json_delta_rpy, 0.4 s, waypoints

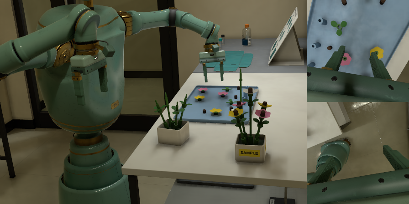R 361 -441 1083, 0 0 -100, 0 -100 0, 110. L 471 331 906, 11 -21 -97, -96 -29 -5, 58. Base. Camera 1047 -1427 1457, -42 84 -33, 90 42 -8

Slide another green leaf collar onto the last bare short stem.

{"right": {"position": {"x": 0.4, "y": -0.1, "z": -0.2}, "rotation": {"roll": -0.1, "pitch": 0.0, "yaw": 0.0}}, "left": {"position": {"x": 20.0, "y": 128.5, "z": -51.8}, "rotation": {"roll": -1.7, "pitch": 1.7, "yaw": 4.8}}, "base": {"forward": 0.0, "left": -0.1, "turn_left": 0.0}}
